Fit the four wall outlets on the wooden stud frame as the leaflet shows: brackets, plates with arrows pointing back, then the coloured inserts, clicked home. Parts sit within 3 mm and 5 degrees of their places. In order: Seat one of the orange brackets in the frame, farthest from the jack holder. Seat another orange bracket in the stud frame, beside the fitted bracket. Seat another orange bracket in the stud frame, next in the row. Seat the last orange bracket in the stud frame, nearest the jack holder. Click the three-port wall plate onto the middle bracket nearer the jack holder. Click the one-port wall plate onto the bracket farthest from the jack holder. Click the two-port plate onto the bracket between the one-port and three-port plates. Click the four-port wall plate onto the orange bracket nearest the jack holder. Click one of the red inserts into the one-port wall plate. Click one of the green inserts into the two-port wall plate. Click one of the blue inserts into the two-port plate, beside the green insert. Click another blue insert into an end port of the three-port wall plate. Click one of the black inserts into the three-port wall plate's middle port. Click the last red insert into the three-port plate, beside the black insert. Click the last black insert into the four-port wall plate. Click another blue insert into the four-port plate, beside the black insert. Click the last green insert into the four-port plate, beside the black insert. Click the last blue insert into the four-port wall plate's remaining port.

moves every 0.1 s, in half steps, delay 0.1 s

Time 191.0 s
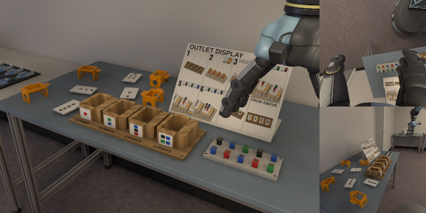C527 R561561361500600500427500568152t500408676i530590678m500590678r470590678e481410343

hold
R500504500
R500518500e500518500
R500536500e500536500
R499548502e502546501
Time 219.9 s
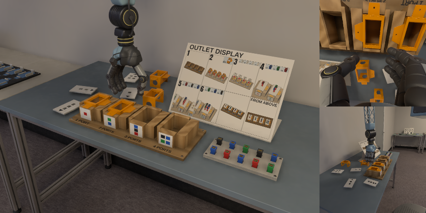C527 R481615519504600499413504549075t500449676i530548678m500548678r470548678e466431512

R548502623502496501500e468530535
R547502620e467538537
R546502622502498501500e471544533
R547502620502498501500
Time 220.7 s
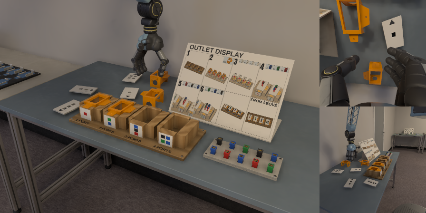C527 R501616571501600499411502546075t500449676i530548678m500548678r470548678e455451526

R538502596e494580513
R528502571503498499500
R518502546
R510502520503500499500
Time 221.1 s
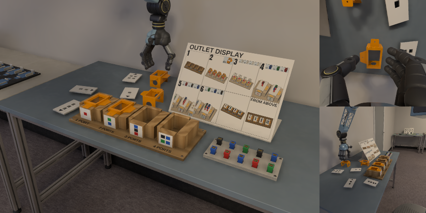C527 R509616592500600498410501544075t500449676i530548678m500548678r470548678e455468528

hold
hold
hold
hold
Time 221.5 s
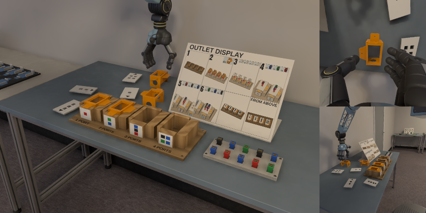C527 R510616595501600499410501544075t500449676i530548678m500548678r470548678e455471528

R502510501
R501522503
R501536503500498500500
R501542503
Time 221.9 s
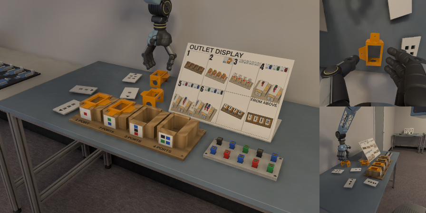C527 R510618595501600499410501544075t500449676i530548678m500548678r470548678e455473528

R500534500
R500520500
hold
R500502500
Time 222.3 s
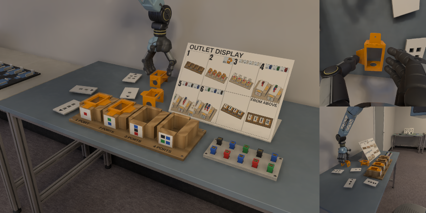C527 R511625595501600499410501543075t500449676i530548678m500548678r470548678e456481527

hold
hold
hold
Rt500504500i500497500m500497500r500497500
Rt500505500i500495500m500495500r500495500
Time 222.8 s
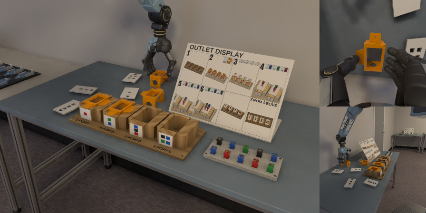C527 R511626595501600500410501543076t500449676i530548678m500548678r470548678e456481527

Ri500495500m500495500r500495500
Rt500505500i500495500m500495500r500495500
Rt500505500i500495500m500495500r500495500
Rt500505500i500495500m500495500r500495500
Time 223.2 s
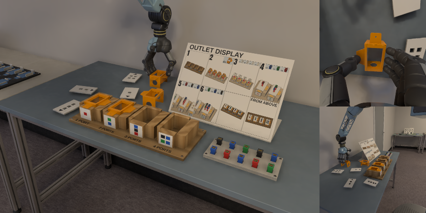C527 R511626595501600500410501543066t500454676i530543678m500543678r470543678e456481527

Rt500501500i500499500m500499500r500499500
Rt500507499i500498500m500498500r500498500
Rt500513497i500496499m500495499r500495499
Rt500516497i500493499m500493499r500493499
R500498500
R499492497
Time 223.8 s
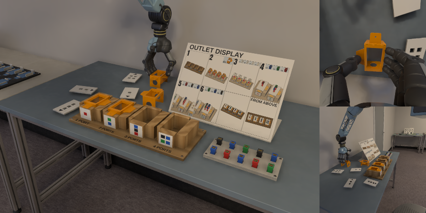C527 R511626595501600500410501543063t500455676i530542678m500542678r470542678e456481527

R499482488
R497470470
R495460446
R492456423500502500500
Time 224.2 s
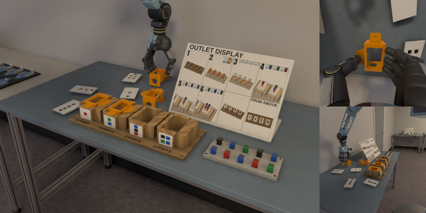C527 R510621591501600500410501543063t500455676i530542678m500542678r470542678e456474527

R490454404e509394486
R490454391497504501500
R488458386
R489466379
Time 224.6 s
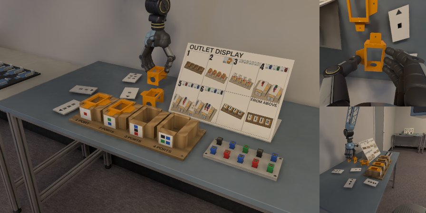C527 R508612570502600500411501545063t500455676i530541678m500542678r470542678e458451524

R488474377499502502500
R487484374499504502500
R487490374
R486492376497502501500
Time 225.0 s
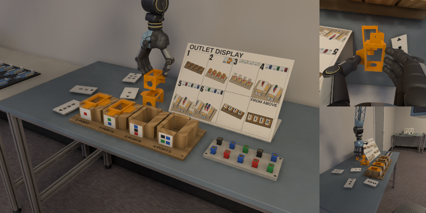C527 R505607543501600500411501546063t500455676i530541678m500542678r470542678e466434514

R486494376497504501500
R487494374
R489494375
R487498374499502502500
